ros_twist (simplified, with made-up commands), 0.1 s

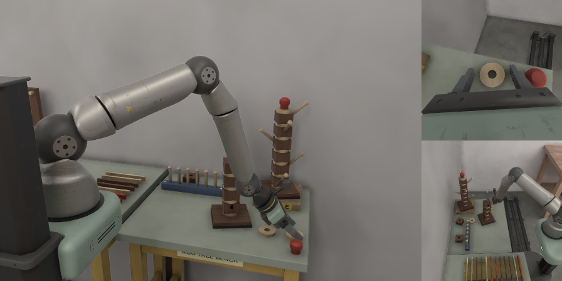R 423 -525 748, 21 -66 -72, -95 -31 0, 73. Base. Camera -635 -524 1391, 92 24 -32, 25 -97 1

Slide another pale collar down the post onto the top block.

twist: {linear: {x: 0.005, y: -0.003, z: -0.017}, angular: {x: 0.00, y: 0.00, z: 0.00}}
gripper: {position: 0.073}
cmd_vel: {linear: {x: 0.000, y: 0.000}, angular: {z: 0.00}}
